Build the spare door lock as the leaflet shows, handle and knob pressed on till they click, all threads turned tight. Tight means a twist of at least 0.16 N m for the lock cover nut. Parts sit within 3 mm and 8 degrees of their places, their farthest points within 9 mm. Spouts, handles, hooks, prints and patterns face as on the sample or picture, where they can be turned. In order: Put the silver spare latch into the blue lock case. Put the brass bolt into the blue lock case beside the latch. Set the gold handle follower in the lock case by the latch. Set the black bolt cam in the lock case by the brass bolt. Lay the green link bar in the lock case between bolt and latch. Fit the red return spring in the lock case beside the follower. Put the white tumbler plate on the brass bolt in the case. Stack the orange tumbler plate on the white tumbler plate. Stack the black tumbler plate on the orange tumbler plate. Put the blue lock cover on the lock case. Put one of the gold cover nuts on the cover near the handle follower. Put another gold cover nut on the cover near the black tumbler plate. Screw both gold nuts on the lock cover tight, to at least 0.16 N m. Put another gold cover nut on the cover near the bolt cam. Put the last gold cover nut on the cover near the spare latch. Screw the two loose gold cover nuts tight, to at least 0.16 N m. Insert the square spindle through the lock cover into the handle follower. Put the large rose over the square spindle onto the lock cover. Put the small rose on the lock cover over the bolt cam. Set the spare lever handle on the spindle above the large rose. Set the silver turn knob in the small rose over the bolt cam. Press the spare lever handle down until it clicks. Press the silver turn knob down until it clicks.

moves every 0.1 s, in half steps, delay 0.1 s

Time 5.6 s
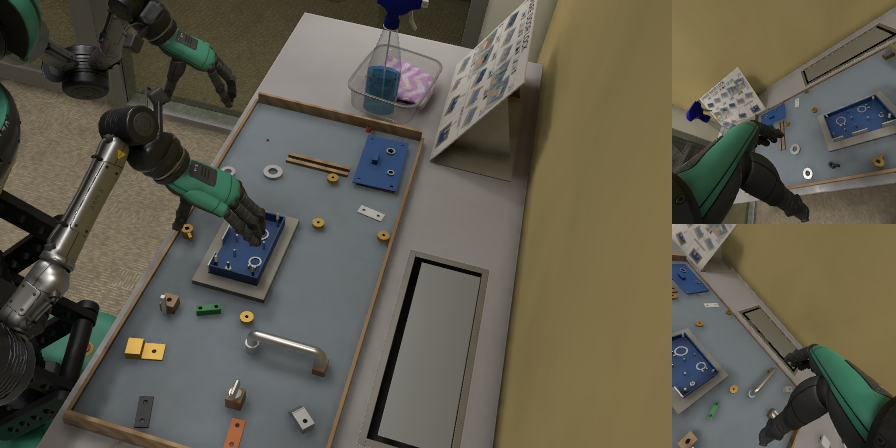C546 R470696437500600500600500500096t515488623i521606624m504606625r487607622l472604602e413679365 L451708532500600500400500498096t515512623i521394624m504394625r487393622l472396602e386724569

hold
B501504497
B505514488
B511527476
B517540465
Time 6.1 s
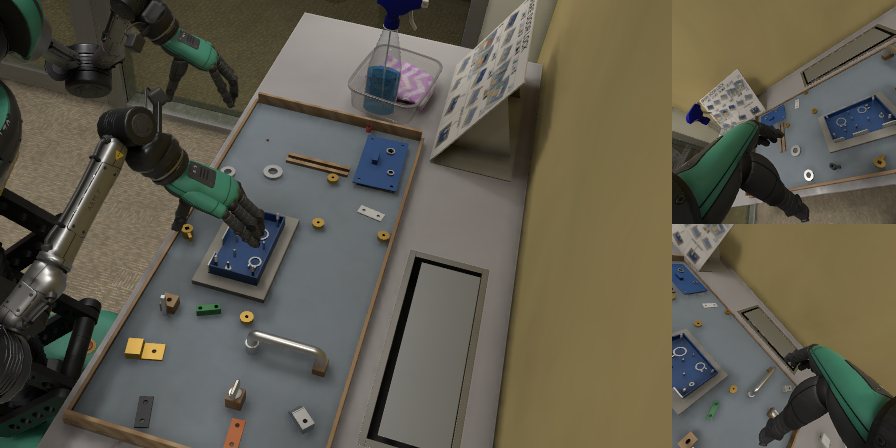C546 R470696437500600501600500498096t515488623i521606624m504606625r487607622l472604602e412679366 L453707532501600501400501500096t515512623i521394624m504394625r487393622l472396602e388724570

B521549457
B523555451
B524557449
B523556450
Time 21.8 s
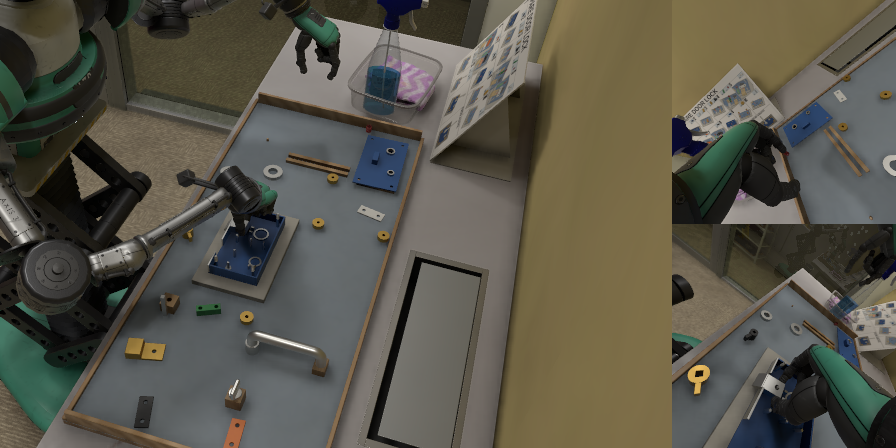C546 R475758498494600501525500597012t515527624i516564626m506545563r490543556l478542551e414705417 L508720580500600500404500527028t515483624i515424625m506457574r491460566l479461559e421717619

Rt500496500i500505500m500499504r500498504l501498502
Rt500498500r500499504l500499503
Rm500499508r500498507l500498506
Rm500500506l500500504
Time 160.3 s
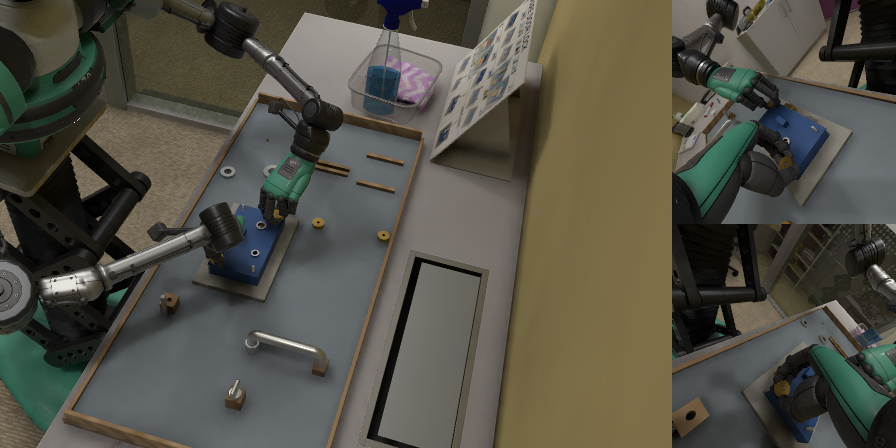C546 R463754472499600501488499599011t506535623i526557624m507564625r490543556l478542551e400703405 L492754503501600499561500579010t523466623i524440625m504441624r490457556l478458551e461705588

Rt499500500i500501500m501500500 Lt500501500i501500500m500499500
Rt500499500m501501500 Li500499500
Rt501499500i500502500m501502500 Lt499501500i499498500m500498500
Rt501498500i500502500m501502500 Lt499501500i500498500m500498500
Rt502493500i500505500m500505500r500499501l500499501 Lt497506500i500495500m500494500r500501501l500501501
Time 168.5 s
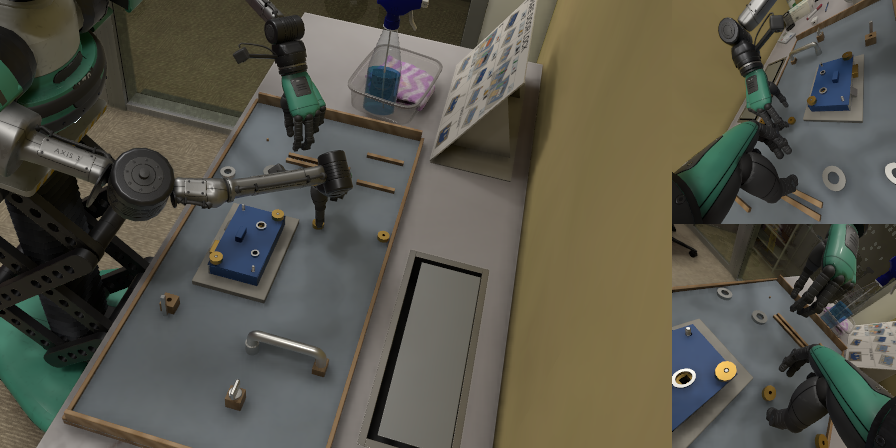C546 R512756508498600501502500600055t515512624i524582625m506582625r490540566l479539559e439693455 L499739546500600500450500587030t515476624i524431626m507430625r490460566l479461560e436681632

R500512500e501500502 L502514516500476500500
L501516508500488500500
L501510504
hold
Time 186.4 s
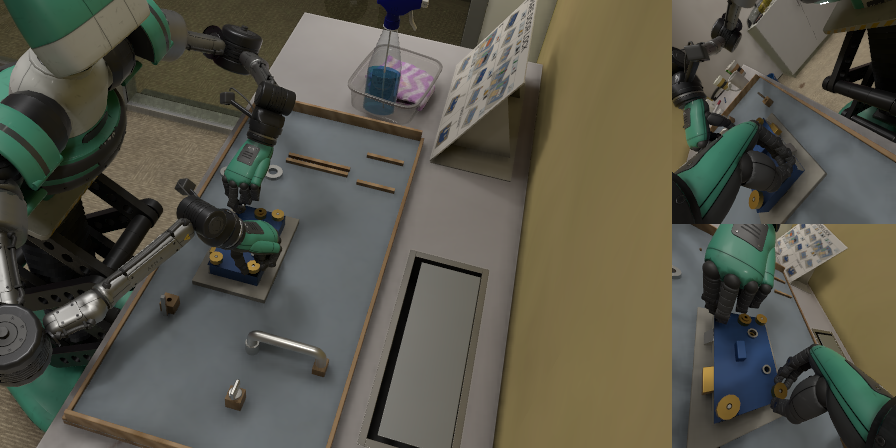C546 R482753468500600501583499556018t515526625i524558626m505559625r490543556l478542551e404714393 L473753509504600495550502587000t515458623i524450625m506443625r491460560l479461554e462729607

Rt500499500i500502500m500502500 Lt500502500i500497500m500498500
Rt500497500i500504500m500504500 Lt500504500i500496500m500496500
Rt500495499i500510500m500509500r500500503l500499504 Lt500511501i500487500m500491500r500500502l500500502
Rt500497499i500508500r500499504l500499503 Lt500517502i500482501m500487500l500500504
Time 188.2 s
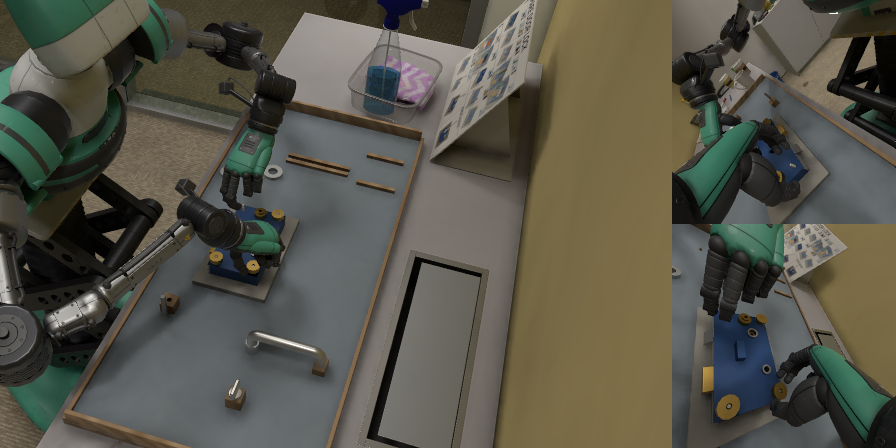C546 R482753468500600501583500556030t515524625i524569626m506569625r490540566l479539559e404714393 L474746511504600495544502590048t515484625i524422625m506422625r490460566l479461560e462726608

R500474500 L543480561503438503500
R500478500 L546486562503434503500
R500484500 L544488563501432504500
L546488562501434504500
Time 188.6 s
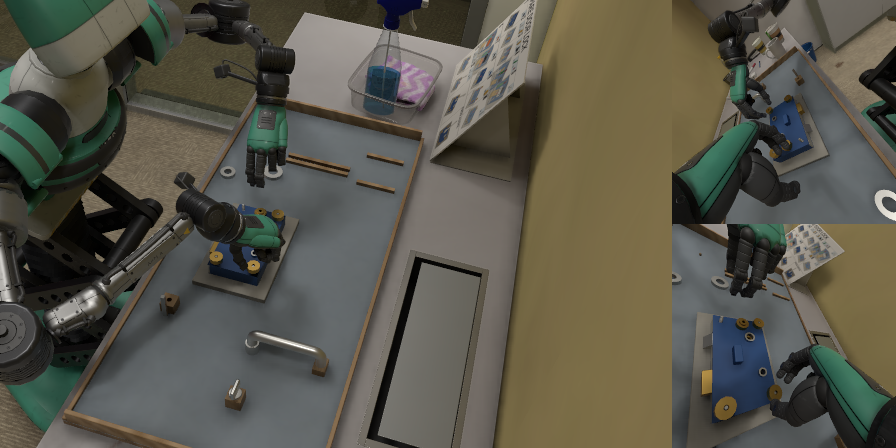C546 R482749468500600500583500556030t515524625i524569626m506569625r490540566l479539559e405713393 L483741523503600499504501600048t515484625i524422625m506422625r490460566l479461560e454717621

R500498500 L544490563501436502500
L543494559501438502500
L538500552501446502500
L530504542501456502500
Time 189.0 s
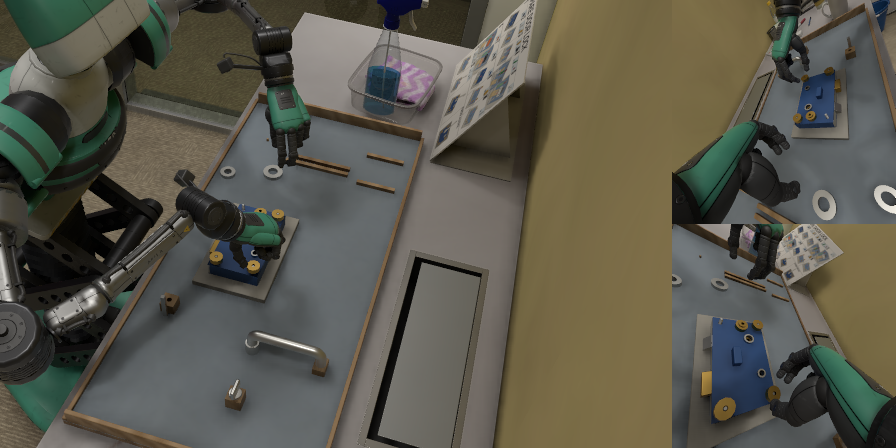C546 R482748468500600501583499556030t515524625i524569626m506569625r490540566l479539559e405713393 L492739536502600500458501591048t515484625i524422625m506422625r490460566l479461560e443703632

L521510529501470502500
L510514516501484502500
L504512505500494500500
L501506502
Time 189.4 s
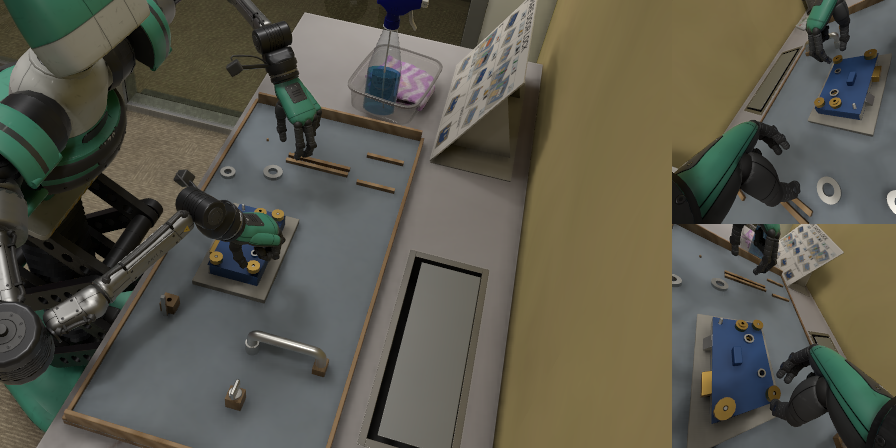C546 R482748468500600501583500556030t515524625i524569626m506569625r490540566l479539559e405713393 L497741542500600500438500578048t515484625i524422625m506422625r490460566l479461560e439697634

hold
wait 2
Rt500499500i500503500m500499499
Rt500490502i498514502m499488491
Rt500477501i496526501m499476473
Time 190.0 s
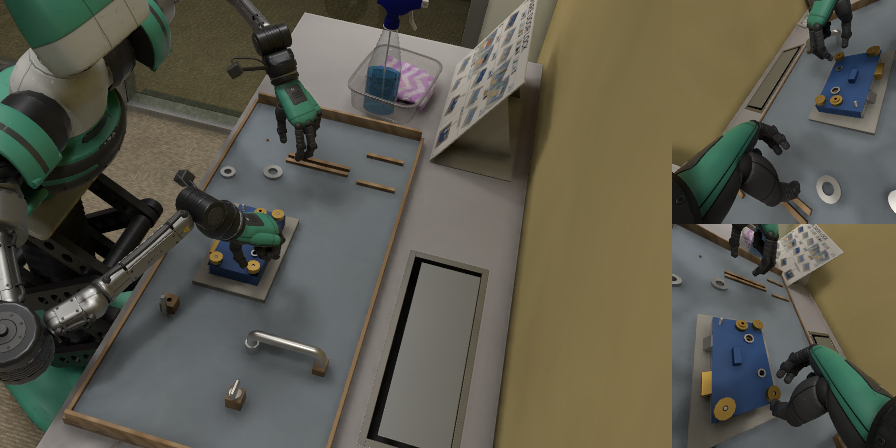C546 R482748468500600500583500556031t515524625i524570626m506569625r490540566l479539559e405713393 L497742542500600500437500578048t515484625i524422625m506422625r490460566l479461560e439696634

Rt500469498i494529498m500479460
Rt500475497i494521496m501489463
Rm501500479
Ri498504499m500500491
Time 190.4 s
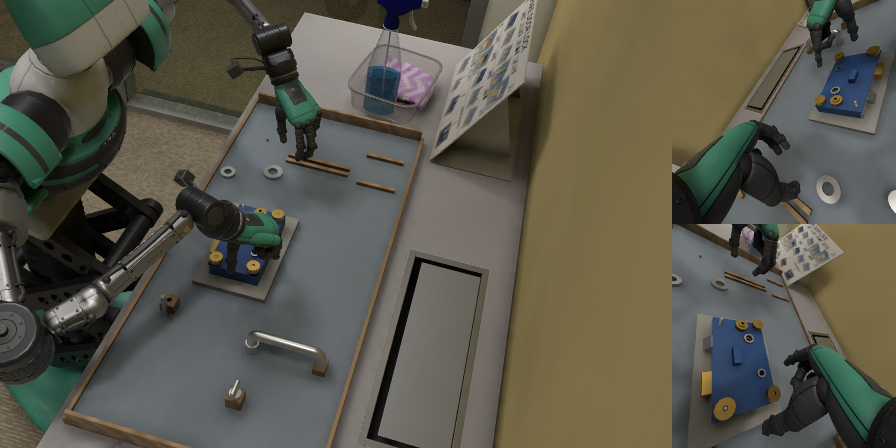C546 R482748468500600500583500556064t515493624i518602625m506544584r490540566l479539559e405713393 L497742542500600500437500578048t515484625i524422625m506422625r490460566l479461560e439696634

hold
Rm500499498
Rt500505501i499499500
R499492509497500499500t500510501i499495501
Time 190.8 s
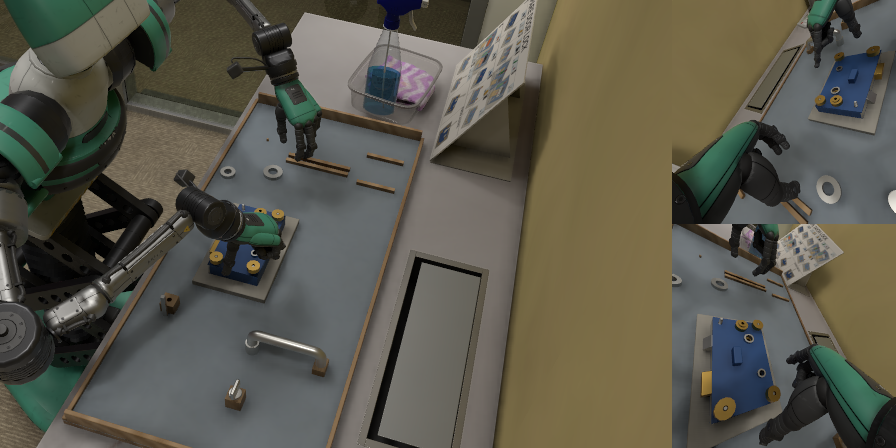C546 R482748468500600500583500556071t515488623i516604624m506544575r490540566l479539559e405713393 L497742542500600500437501578048t515484625i524422625m506422625r490460566l479461560e439696634

R498482524492498495500t500515501i499490501
R498478554483494487500t500512500i500490500
R497482586472492481500t500511500i500493499
R496490601468492477500t500505500i500492499
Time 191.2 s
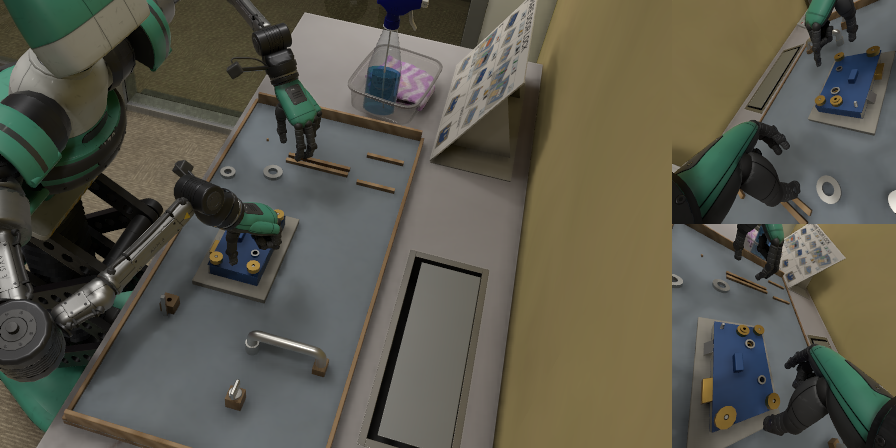C546 R482746471503600496583500557053t515501625i515595626m506544574r490540566l479539559e410713395 L497742542500600500437500578048t515484625i524422625m506422625r490460566l479461560e439696634

R496494599468492477500t500502500i501500500e598500571
R495498591470492477500t500507500i500495501m500500499r500500499e590494578
R494502589470490477500t500503500i500496500m500499500r500501500e584492584
R495508574476492481500t500502500i500497500m500500501
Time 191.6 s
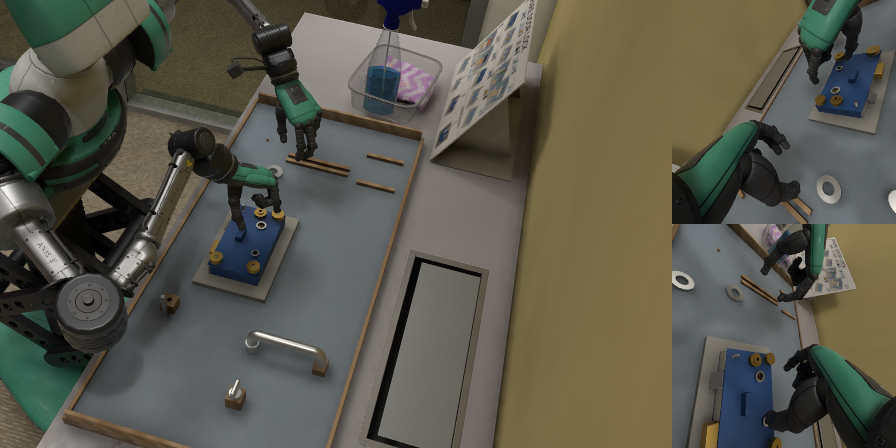C546 R482744493521594473579500562041t515509624i515588626m506544574r490540566l479539559e431713410 L497742542500600500437500578048t515484625i524422625m506422625r490460566l479461560e439696634

R498512552484494487500i500498500m500500501
R500516528493496492500t500504500i500496500m500500499
R499520509t500499500i500501500m500500499r500499500
R498516501t500502500i500499500
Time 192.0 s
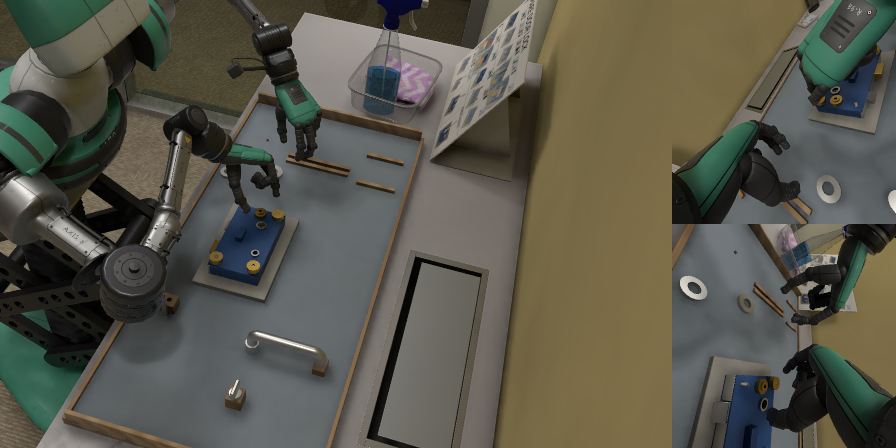C546 R482746504532587463576500565036t515512625i515583626m506543574r490541566l479539560e440713422 L497742543500600500437500578048t515484625i524422625m506422625r490460566l479461560e439696634

R497508499500500500500t500498500m500500501
hold
hold
R500512500t500501500
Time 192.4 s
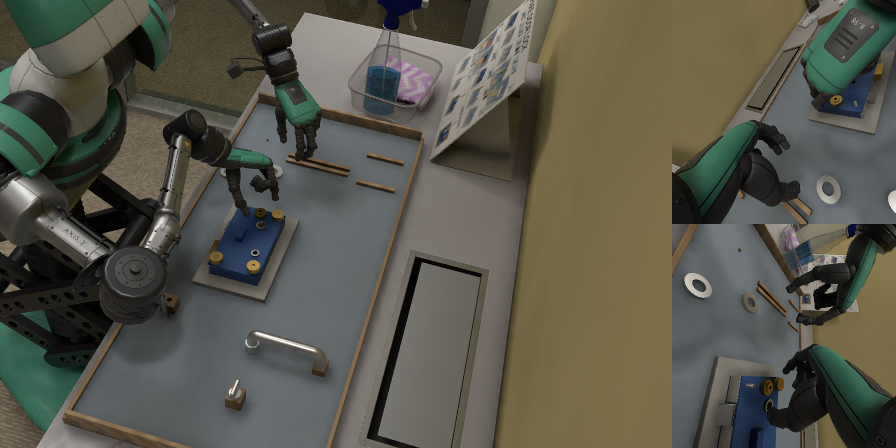C546 R482748504532587463576500565036t515512625i515582626m506543574r490540566l479539560e440714422 L497742542500600500437501578048t515484625i524422625m506422625r490460566l479461560e439696634

R500524500t500505500i500496500
R499528498
R499522498t500504500i500495500
R500514500t500504500i500494500
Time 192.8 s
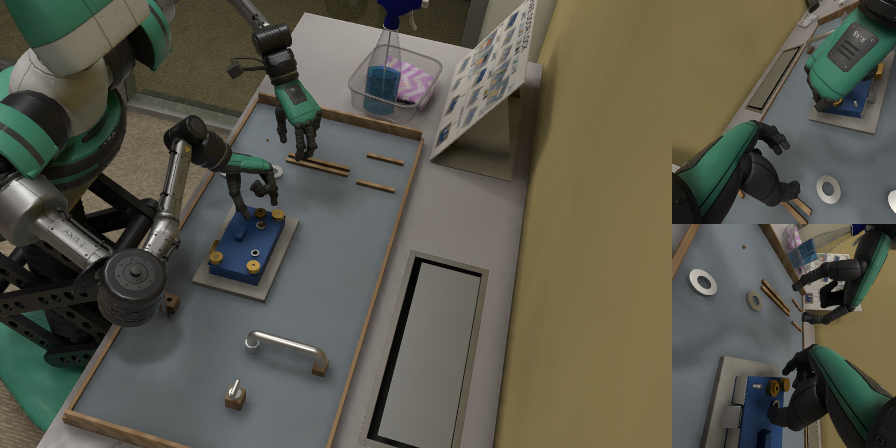C546 R482752504532587463576500565031t515515625i515579626m506543575r490540566l479539560e439716422 L497742542500600500437500578048t515484625i524422625m506422625r490460566l479461560e439696634

Rt500504500i500494500
Rt500504500i500494500
Rt501504500i500493500
Rt501505500i500493500
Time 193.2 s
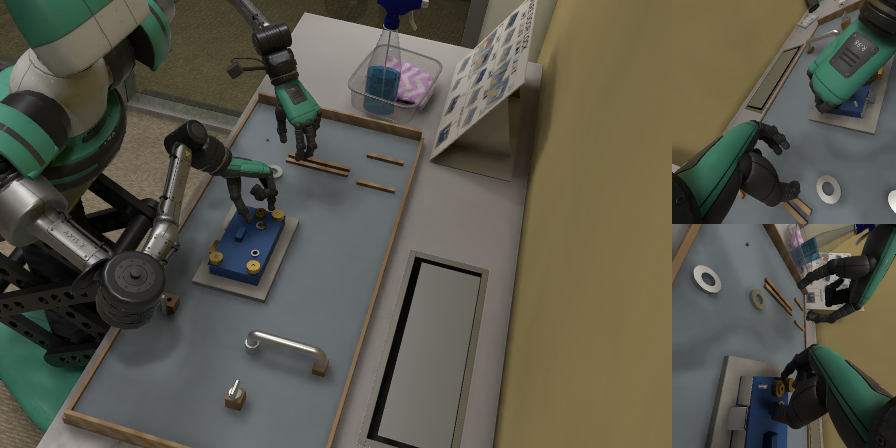C546 R482754504532587463576500565023t515519625i515572626m506543575r490540566l479539560e439717422 L497742542500600500437501578048t515484625i524422625m506422625r490460566l479461560e439696634

Rt500505500i500493500
Rt500505500
Rt500505500i500498499
Rt500505500
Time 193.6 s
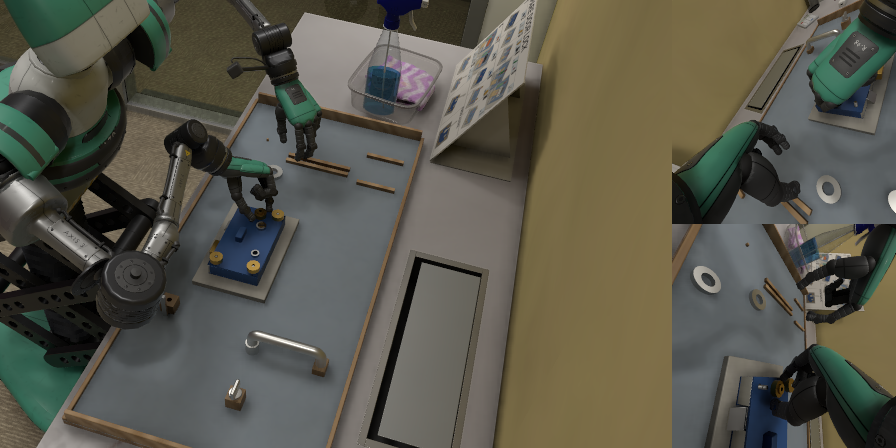C546 R482754504532587463576500565015t515525625i515567626m506543575r490540566l479539560e439717422 L497742542500600500437501578048t515484625i524422625m506422625r490460566l479461560e439696634

Rt500506500
Rt500506500
Rt501506500
Rt501505498i501494498m500500499
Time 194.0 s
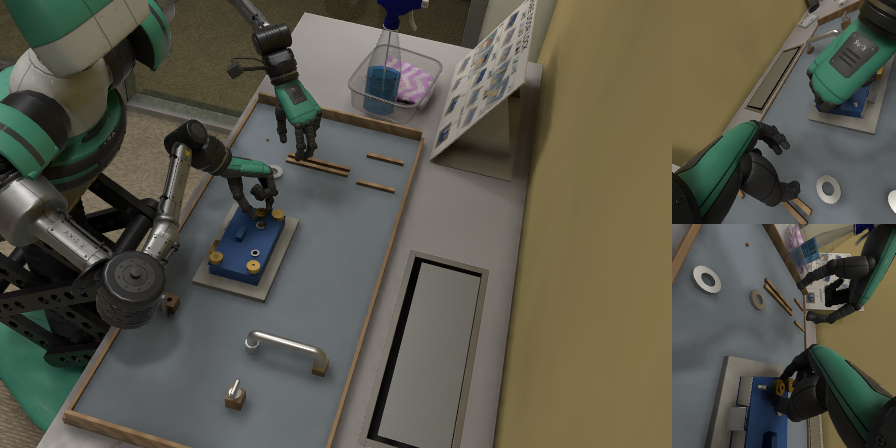C546 R482754504532587463576500565010t514530625i515567626m506543575r490540566l479539560e439717422 L497742542500600500437501578048t515484625i524422625m506422625r490460566l479461560e439696634

Rt501508497i501489497m500500497r500501498l500501498
R500498500t501510497i501488497r500500497l501500497 L499498498
R500484500t501511497i501488497m500500497r500500497l501500497 L498488494499502496500
R499468498504500501500t502513496i502488497m500500497r500500497l501500498 L495476485497506492500
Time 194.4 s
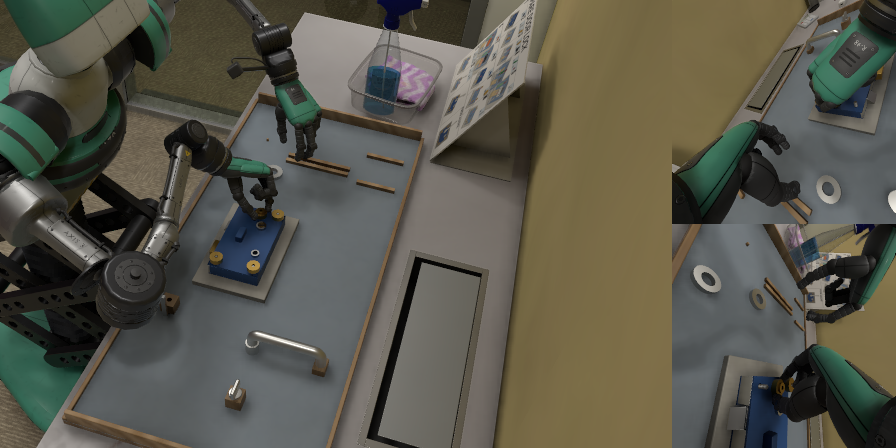C546 R482754504532587463576500565008t515531624i515565625m506543572r490540564l479539558e439717422 L497742542500600500437500578048t515484625i524422625m506422625r490460566l479461560e439697634

R500450487518500504500t501514496i502487497m500500497r500500497l500501498e484484468 L491466469495516485500
R502440471536500506500t501515495i502486496m500500497r500500497l500501498e458488437 L490458455489524476500
R506438457551502507500t501513496i502486496m500500497r500500497l500500498 L490454442483532470500
R505444449560502508500t501511497i502488497m500500497r500500497l500501498 L489454436479534467500
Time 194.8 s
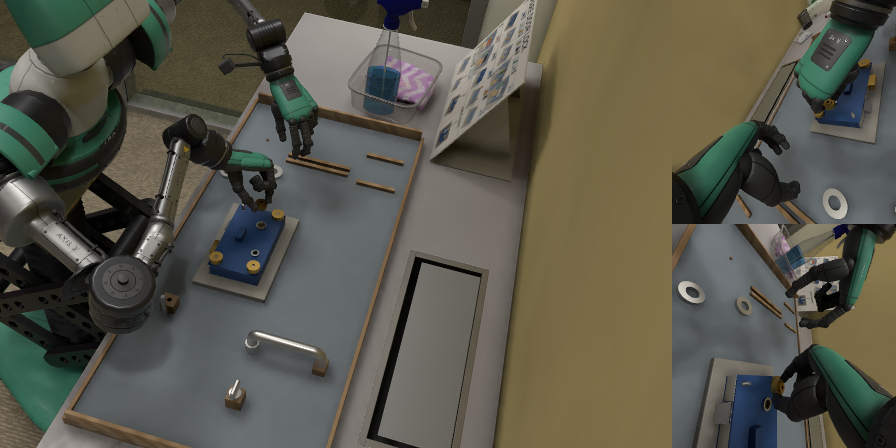C546 R482745502530592474576493565007t515532624i515565625m506544569r490540561l479540555e435714415 L496736536511599495446510584048t515484625i524422625m506422625r490460566l479461560e439697634

R505452449565500508500t501513496i502486496m500500497r500501498l500501498 L488456432476536468500
R505456449567500508500t501515495i502484495m500500497r499501498l500501498 L488458432474538469500
R505456449566500506500t501517495i503482494 L486462433470538470500
R505456449567500503500t501519494i503480493m500501498r500501499l500501499e390486451 L482462432468538471500e517530488
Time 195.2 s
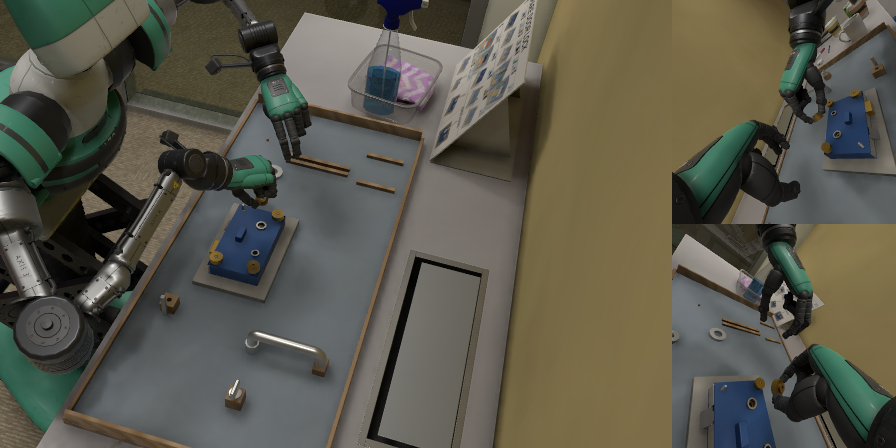C546 R483735493525595517577470556007t515532624i515565625m507544565r490541558l479541552e414717398 L495726522529592474475534591048t515484625i524422625m506422625r490460566l479461560e442701633

R505458449566500501500t502521493i504478492 L480464433467538474500
R506460451566500499500r500501499 L482464434466536476500
R505464456561502499500r499501499 L488470438466534483500
R506468459557502498500r499501499e446522498 L492470443469532484500
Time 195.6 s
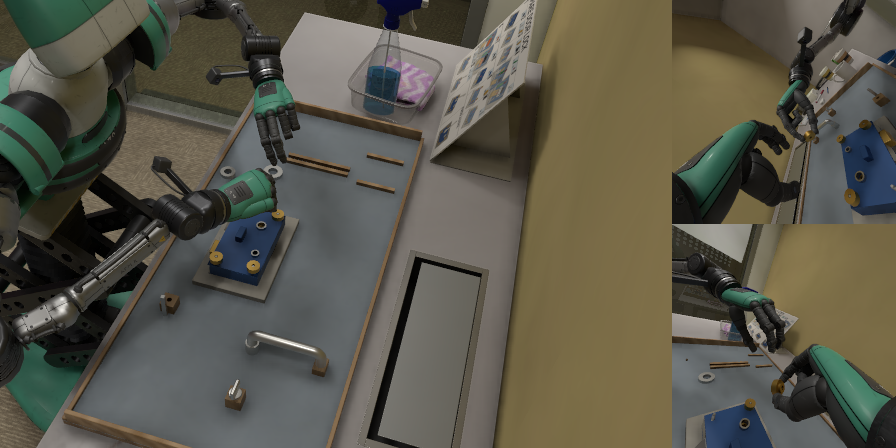C546 R483725484524578558577449537007t515532624i516565625m507545563r490542557l478542551e393713390 L491718506535576446508556583048t515484625i524422625m506422625r490460566l479461560e446710629

R505470462552502498500e456558514 L492474448469530486500
R504472464554502495500e460588530 L492476448470530488500
R502470465554500495500 L494478449471528489500
R502472463556500495500 L494480449469528490500
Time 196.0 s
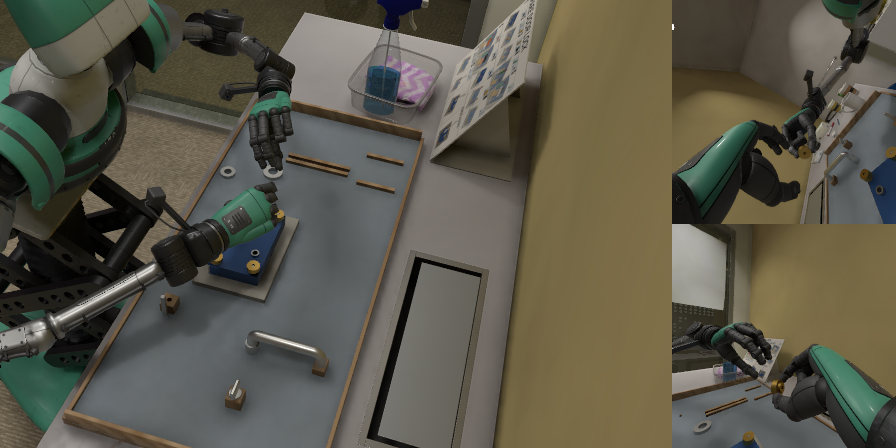C546 R484718478526554580577438517007t515532624i516565625m507545563r490542556l478542551e383723392 L489712496528561426528569567048t515484625i524422625m506422625r490460566l479461560e452729617

R502474465555500493500 L494484449469528492500
R502484471549502493500e485610586 L495488457475524494500
R501492480538500495500e492588584 L496496465480518497500
R500502489524500496500e496560565 L497504480487512498500
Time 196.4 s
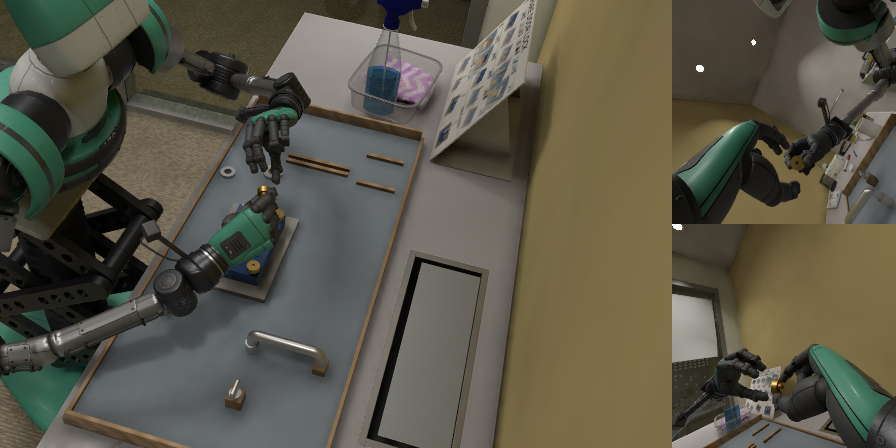C546 R485711470528515595573433488007t515532624i516565625m507545563r490542556l478542551e378745406 L487708483513540409545579541048t515484625i524422625m506422625r490460566l479461560e455744599

R499506496512500498500e496534542 L498508490493506498500
R499508498 L499506496497502499500
Rt502515495i502484495
Rt501509497i501490497r500501499l500500499
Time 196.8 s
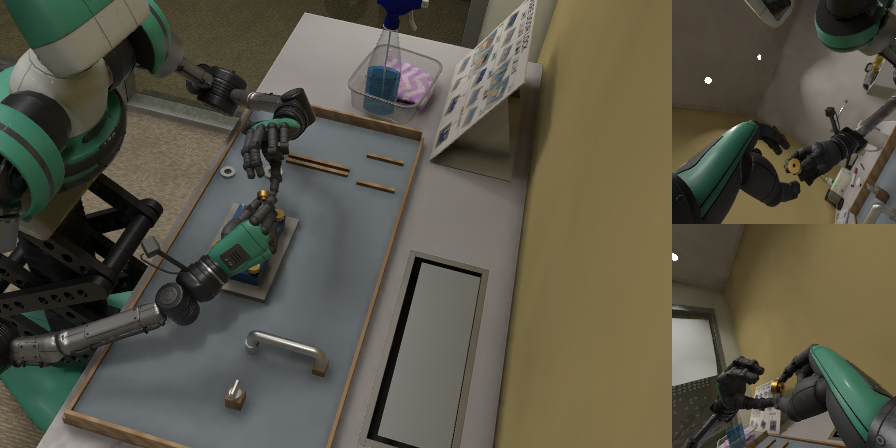C546 R485712468529503596572434480007t515532624i516565625m507545563r490542556l478542551e377754416 L487709480508534406548581533048t515484625i524422625m506422625r490460566l479461560e454748593

hold
L499500498
L500502489497498499500
L499504481496496499500
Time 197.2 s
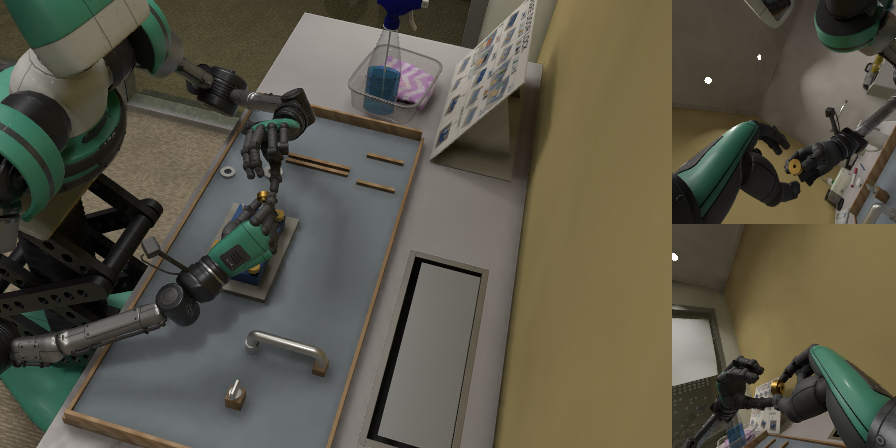C546 R485712468529503596572434481009t515531624i516565625m507545563r490543555l478542550e377754416 L487709480508534406548581533048t515484625i524422625m506422625r490460566l479461560e454748593

L500506472496496499500
L500508472e504504482
L502506476497498499500e505502485
L502504482
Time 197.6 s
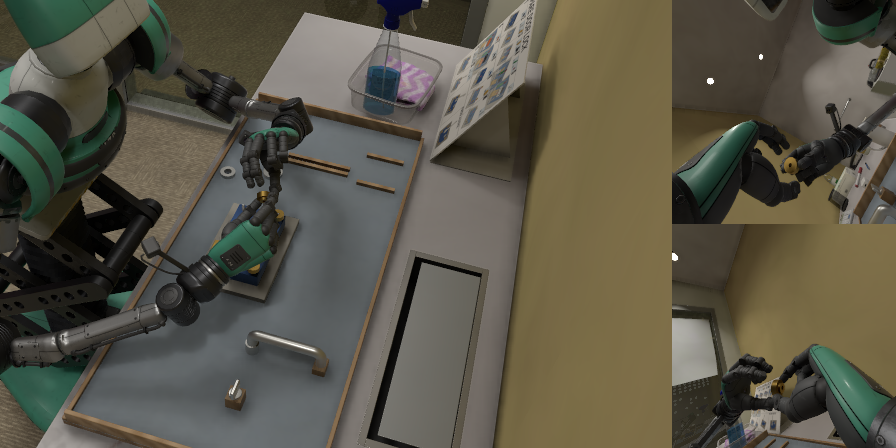C546 R485712468529503596572434481009t515531624i516565625m507545563r490543555l478542550e377754416 L487710475510531406548582532048t515484625i524422625m506422625r490460566l479461560e454750589

hold
hold
hold
hold
Lt500496500i500503500m501503500
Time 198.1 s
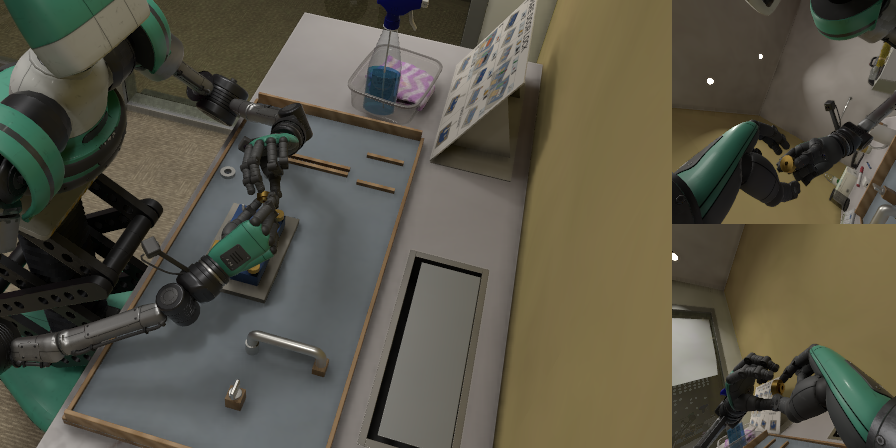C546 R485712468529503596572434481009t515531624i516565625m507545563r490543555l478542550e377754416 L487710472511531405548582532048t515484625i524422625m506422625r490460566l479461560e454750587

Lt500494500i500505500m501505500
Li500505500m500505500
Lt500495500i500505500m500505500
Lt500495500i500505500m500505500
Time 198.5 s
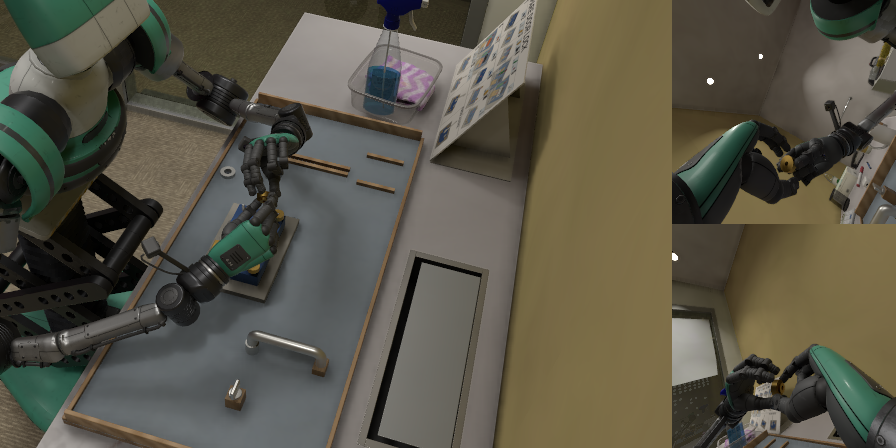C546 R485712468529503596572434481009t515531624i516565625m507545563r490543555l478542550e377754416 L487710472511531405548582532037t515479625i524427625m506427625r490460566l479461560e454750587

Lt500495500i500505500m500505500
Lt500494500i500505500m500506500
Lt500494500i500505500m500505500
Lt500494500i500505500m500506500
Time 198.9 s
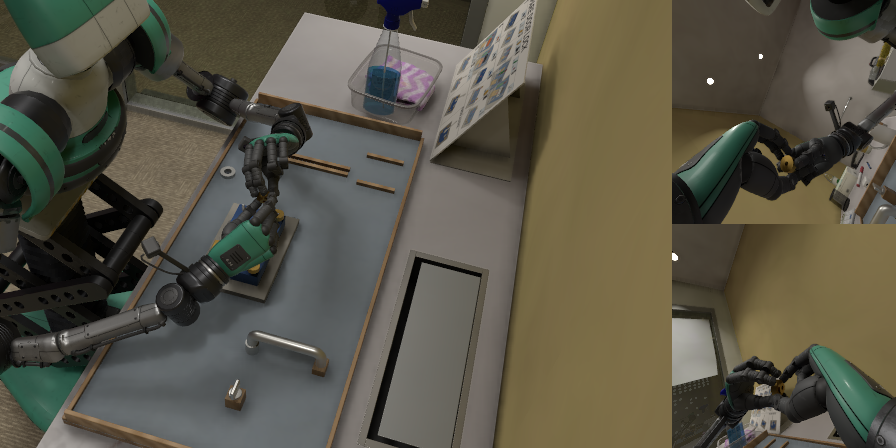C546 R485712468529503596572434481009t515531624i516565625m507545563r490543555l478542550e377754416 L487710472511531405548582532024t515473625i524433625m506434626r490460566l479461560e454750587

Lt500495500i500505500m500506500
Lt500500499i500505500m500506500
Lt501494498i499502499m500502498
Lt501486496i499504498m499504497r500499498l500500498
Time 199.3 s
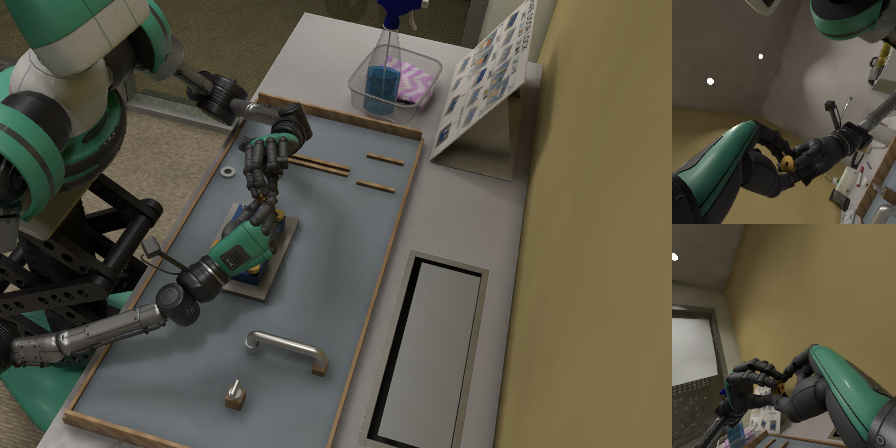C546 R485712468529503596572434481009t515531624i516565625m507545563r490543555l478542550e377754416 L487710472510531405548582532019t515472625i524437626m507438626r490460566l479461560e454750587

Lt502479494i499506497m499506496r500500497
Lt502481494i499508498m500508497l501500497
Lm500508497r500500497
Lr500500497l501499497
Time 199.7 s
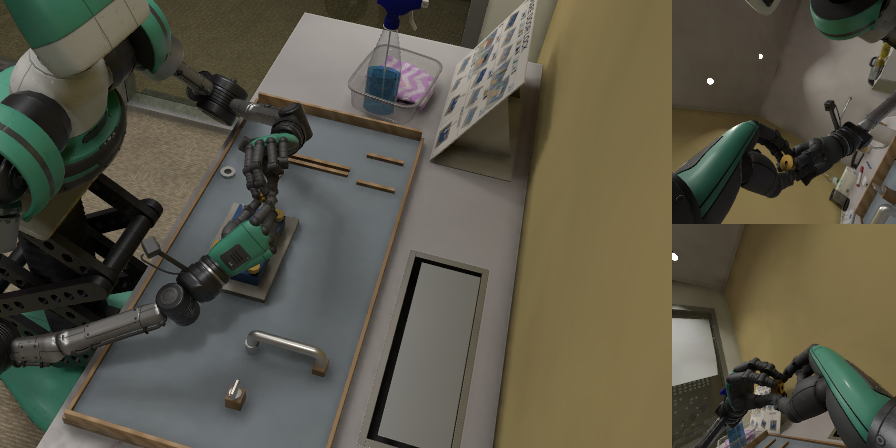C546 R485712468528503596572434481009t515531624i516565625m507545563r490543555l478542550e377754416 L487710472511531405548582532016t514468624i524436625m506437625r490460563l479461557e454750587

Lt502484495i498509497r500500497
Lr500500497l500500498
Rt501508498i501493498 Lr500499497l500500498
Rt500503500i500497500
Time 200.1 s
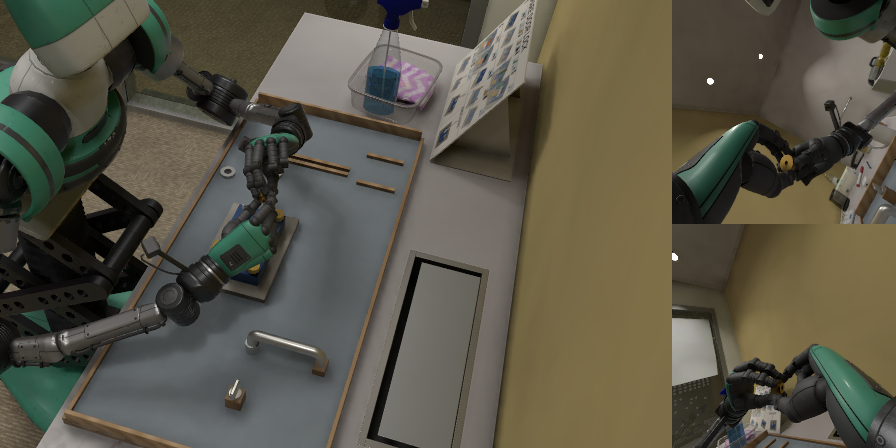C546 R485712468528503596573434481009t515531624i516565625m507545563r490543555l478542550e377754416 L487710472511531405548582532016t514468624i523436625m506438625r490460560l479460554e454750587

Rt500499500i500501500 Lr500499498l500499498
Rt500499500i500501500
Rt499498500i500502500
Rt500498500i500502500 Lr500499499l500499499
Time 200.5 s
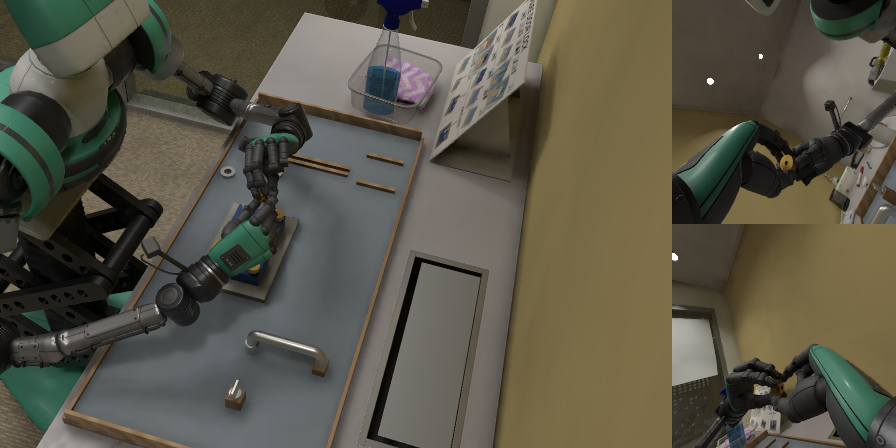C546 R485712468529503596572434481011t516529624i515566626m507545563r490543555l478542550e377754416 L487710472511531405548582532016t514468624i523436625m506438625r490459557l478459552e454750587

Rt500493500i500505500m500500502r500499501l500499501
Rt500488500i500510500m500499506r500497503l501497503
Rm500500506r500499505l500499504 L500500500r499498499
Rm500500506r500499504l501498504
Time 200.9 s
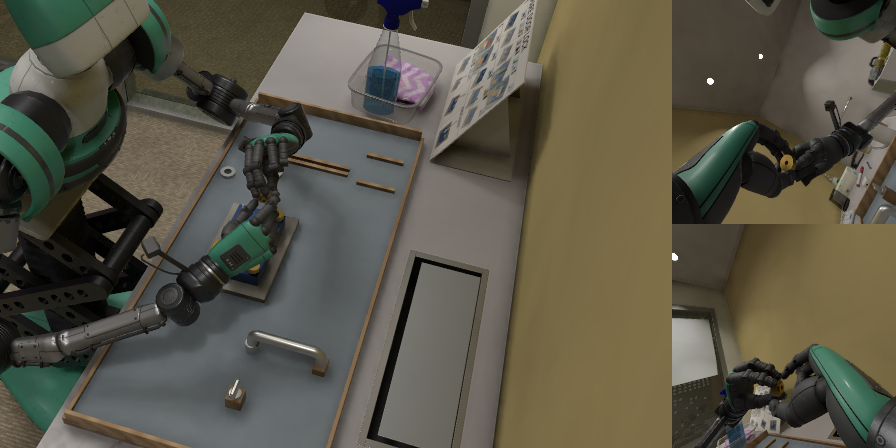C546 R485712468529503596572434481024t515520625i515574626m507544567r490541557l478540552e377754416 L487710472511531405548582532016t515468624i523436625m506438625r490458556l478458551e454750587

Rm500500505r500499507l501499505
Rm500499504r500499505
Rr500500504l500501503
Rm500500501l500500502
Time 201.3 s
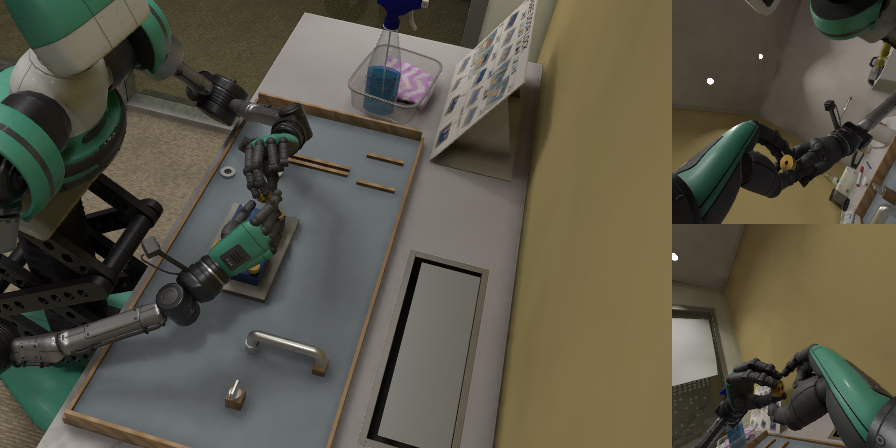C546 R485712468529503596572434481029t515517624i515577626m507543573r490540565l478539558e377754416 L487711472511531405548582532016t515468624i523436625m506438625r489457556l478458551e454750587

Rm500500501r500500501
Rl501500501
R499500498
R495500485
R491500469498500501500
R484504457488500502500
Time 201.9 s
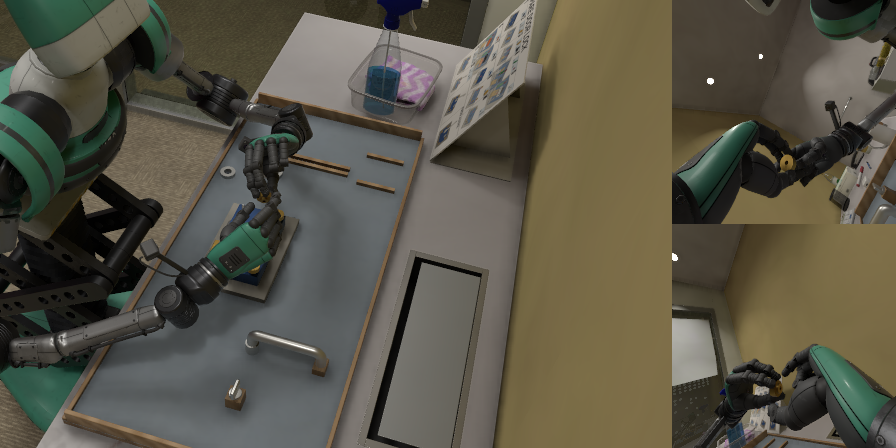C546 R484712466529503596573434481029t515516624i515577626m506543574r490540566l479539560e376754416 L487711472511531405548582532016t515468624i523436625m506438625r489457556l478458551e454750587

R480512452477502506500 L498500501503500501500
R478522453460504513500 L495506508509500501500
R479530459445504518500e462394414 L492516520520502501500
R479536465435504521500e466368412 L488530536537504503500
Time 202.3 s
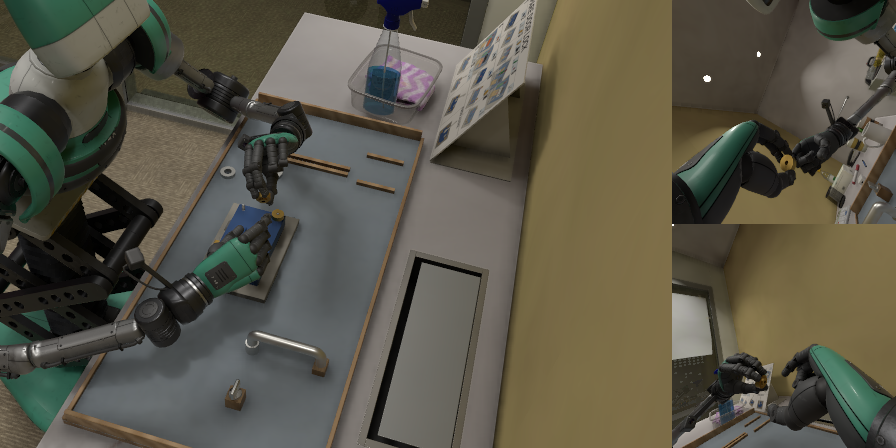C546 R481716457529526592577436493029t515516624i515577626m506543574r490540566l479539560e370746407 L487712473510535407548581535016t515468624i523436625m506438625r489457556l478458551e455749589

R478538470434504522500e471356426 L482542549553504504500
R478538470434504522500 L479548559562506505500
R479538471434504524500 L478554561566506506500
R482540475434504524500 L477554559566506506500
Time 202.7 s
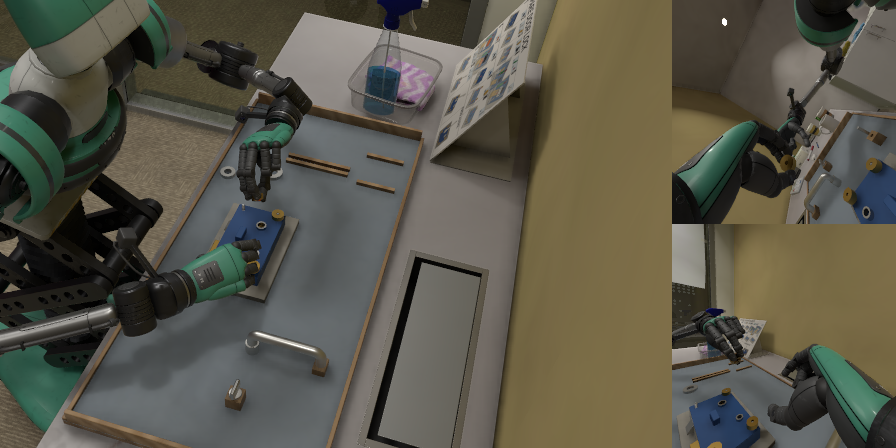C546 R477725450525564572585449516029t515516624i515577626m506543574r490540566l479539560e364717392 L483720483507563422547567558016t515468624i523436625m506438625r489457556l478458551e460737602

R483542476434504524500 L479554559567504503500
R483540476436504523500 L479556559567504503500
R485538476441504524500 L480556556565504502500
R488534479448504521500 L480552550558506502500
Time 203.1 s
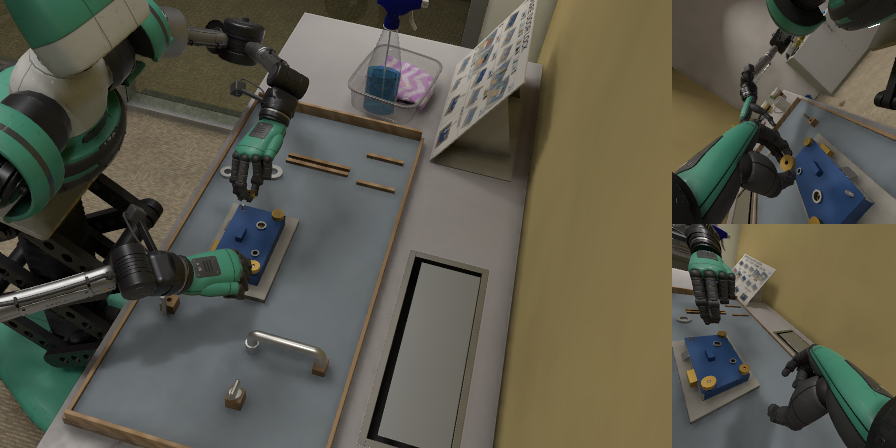C546 R472735444513593534592476531029t515516624i515577626m506543574r490540566l479539560e366699388 L479733497502592460547534581016t515468624i523436625m506438625r489457556l478458551e464724608

R489530483459504517500 L483548542549504501500e520478486
R491520488472502510500 L488542530537502502500e513486489
R494512494481500507500 L492536518522502501500
L494526506509502501500
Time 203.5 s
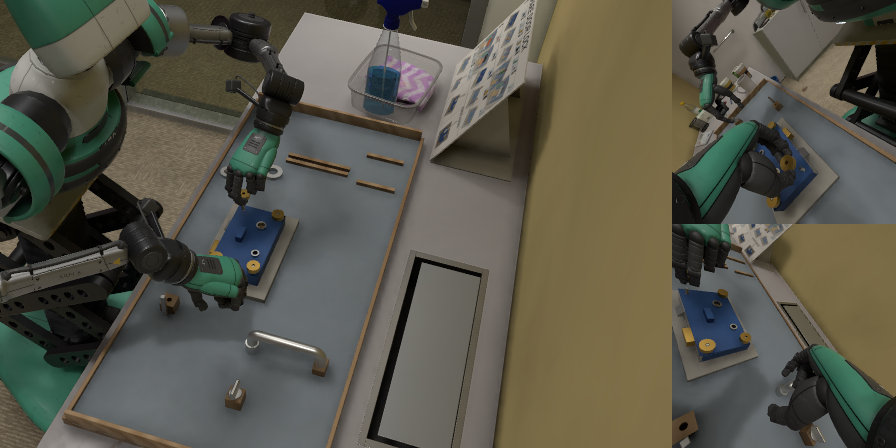C546 R470742439501600502594498533029t515516624i515577626m506543574r490540566l479539560e372686388 L475745507500600497549503587016t515468624i523436625m506438625r489457556l478458551e467720606

L499522503
hold
L500504500
hold
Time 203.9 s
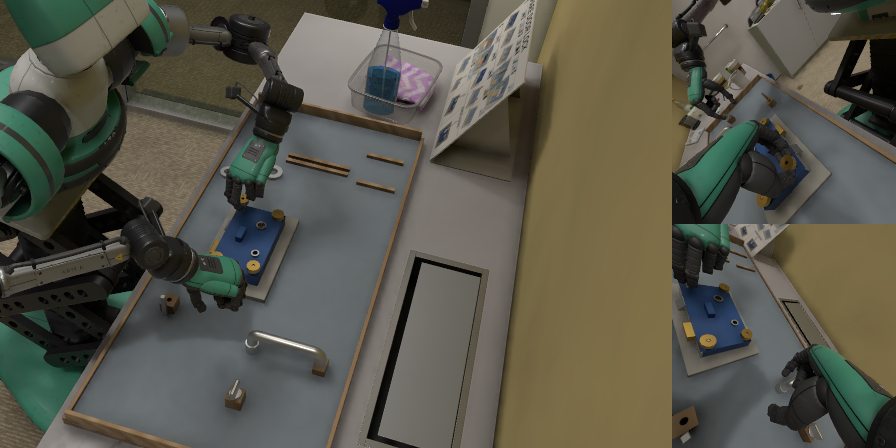C546 R469742439500600500594500533029t515516624i515577626m506543574r490540566l479539560e374683388 L475749508500600499549501587016t515468624i523436625m506438625r489457556l478458551e467721606

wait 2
L500500500499500498500
L500502500t500484495
L500504500
L499504498
